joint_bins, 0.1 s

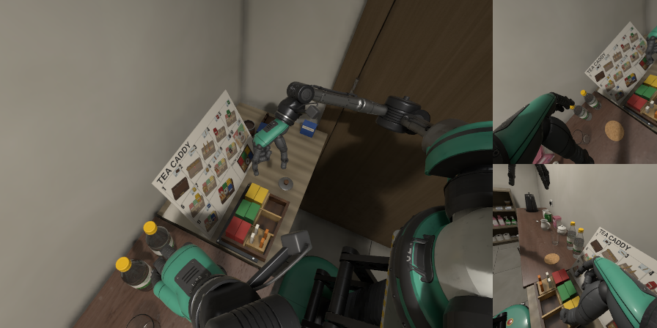R joints 40 55 -31 107 97 -72 0, 434 -148 248, -32 37 -87, 73 68 1, 46, tips 15 5 124, 15 88 126, 6 44 74, -10 40 66, -21 39 59. L joints 61 54 -25 125 69 -103 34, 429 205 401, 0 0 -100, -96 27 0, 96, tips 15 12 123, 21 -106 124, 4 -106 125, -13 -107 122, -28 -104 102. Torso joints 328. Base. Camera 346 254 848, 21 -53 -82, -90 -42 4

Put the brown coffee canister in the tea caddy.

120 136 132 129 123 138 135 120 128 128 128 128 128 128 128 128 128 128 128 128 128 128 128 128 128 128 128 128 128 128 255 128 128 128 128 128 128 128 128 128 128 128 128 128 128 128 128 128 128 128
